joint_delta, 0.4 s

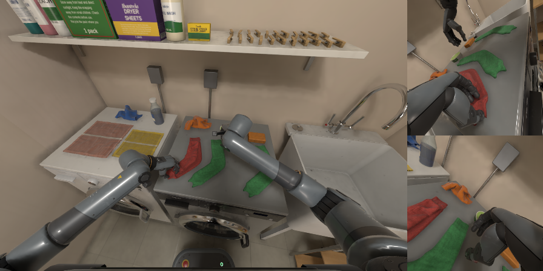R joints 31 36 -43 108 19 -79 54, 599 -109 958, 0 1 -100, 100 2 0, 37, tips 16 20 123, 26 74 125, 6 74 125, -15 74 121. L joints 1 49 -28 124 48 -55 -9, 461 158 874, 2 -4 -100, -63 77 -5, 28, tips 17 -25 124, 25 -69 125, 6 -69 125, -15 -69 121. Torso joints 721. Base. Head 0 46. Camera 131 0 1477, 70 0 -72, 0 -100 0

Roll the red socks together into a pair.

Rt500500500i500499500m500499500r500500500 L500496495493495505497499t500500500i500500500m500500500r500500500 B500500500
